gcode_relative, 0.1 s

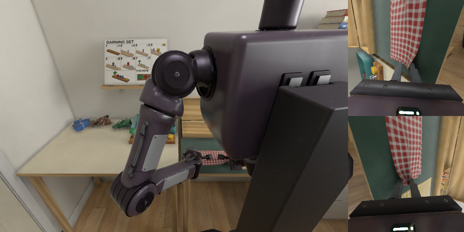R 315 -132 825, 67 -13 -73, 72 -13 68, 20. L 356 90 826, 67 -13 -73, -72 14 -68, 20. Base. Camera -291 289 1482, 86 -16 -48, -19 -98 -2

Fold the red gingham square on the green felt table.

T1 G91 G1 X-5.2 Y0.8 Z1.2
T2 G91 G1 X-5.2 Y1.2 Z1.2
